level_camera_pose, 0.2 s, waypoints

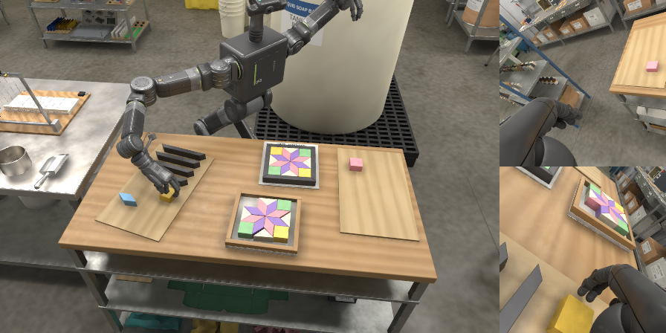R -321 1052 987, 0 100 0, 92 0 -39, 60, tips 15 10 125, 23 84 125, 6 85 126, -10 40 66, -21 39 60. L 397 648 1634, 0 100 0, -67 0 74, 96, tips 15 12 123, 21 -106 124, 4 -106 125, -13 -107 122, -28 -104 102. Base. Camera 1100, -1 69 73, 100 1 0
R420763497500600500592500461060t500500500i500500500m500500500r500500500l500500500 L599662659500600500433500574096t500500500i500500500m500500500r500500500l500500500 B500500500

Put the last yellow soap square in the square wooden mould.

R420765497500600501592500460060l500500499
